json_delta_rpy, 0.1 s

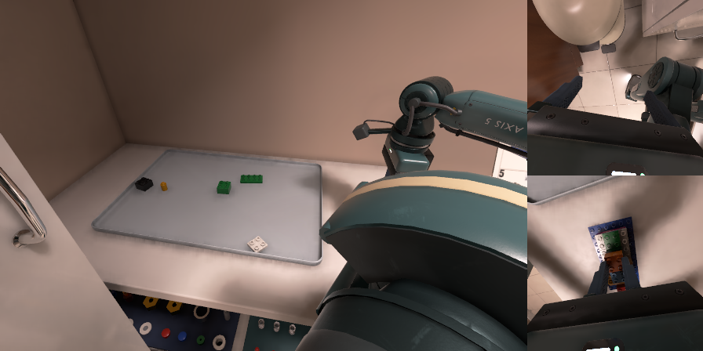R 139 -542 869, 0 1 -100, 47 -88 -1, 25. L 133 283 528, 0 13 -99, 13 -98 -13, 110. Base. Head -50 36. Camera 86 -67 1208, 52 -62 -58, -77 -64 0

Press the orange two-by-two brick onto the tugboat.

{"right": {"position": {"x": -0.1, "y": 1.2, "z": 0.0}, "grip": 0.12}}
